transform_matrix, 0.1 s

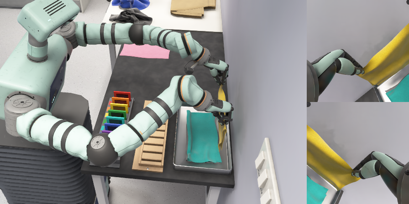R 746 -159 208, 26 0 -97, 97 0 26, 0, tips 13 33 105, 14 44 106, 5 38 53. L 747 37 209, 26 0 -97, -97 0 -26, 0, tips 12 -33 106, 14 -45 106, 5 -38 53. Base. Camera 584 -872 973, -7 71 -70, 100 9 0
right matrix: 0.000 0.966 0.259 0.746 1.000 -0.001 0.001 -0.159 0.001 0.259 -0.966 0.208; gripper: 0.000; thumb: 0.013 0.033 0.105; index: 0.014 0.044 0.106; middle: 0.005 0.038 0.053
left matrix: -0.001 -0.966 0.258 0.747 -1.000 0.001 0.002 0.037 -0.003 -0.258 -0.966 0.209; gripper: 0.000; thumb: 0.012 -0.033 0.106; index: 0.014 -0.045 0.106; middle: 0.005 -0.038 0.053
base: 0.000 0.000 0.000

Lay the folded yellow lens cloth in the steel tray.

right matrix: 0.001 0.966 0.259 0.747 1.000 -0.001 0.001 -0.159 0.001 0.259 -0.966 0.202; thumb: 0.014 0.045 0.101; index: 0.016 0.031 0.101
left matrix: -0.001 -0.966 0.257 0.748 -1.000 0.001 0.003 0.038 -0.003 -0.257 -0.966 0.203; thumb: 0.013 -0.050 0.101; index: 0.016 -0.029 0.100
